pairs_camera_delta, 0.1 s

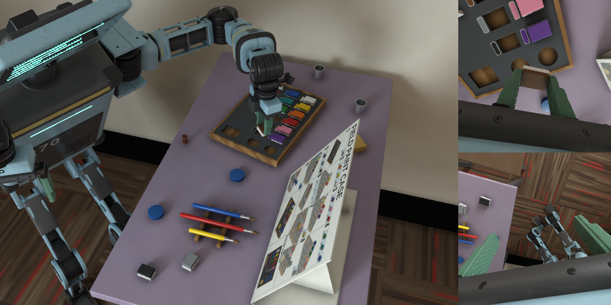R -408 92 945, 1 70 71, -98 14 -13, 110. L 102 -78 1415, 1 70 72, 39 66 -64, 37. Base. Camera 1060, -1 -70 -71

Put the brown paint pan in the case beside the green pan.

R: position x=+0 y=+0 z=+0 | L: position x=+13 y=-29 z=+28 rotation rx=-0.1 ry=-6.3 rz=-6.4 grip=-10
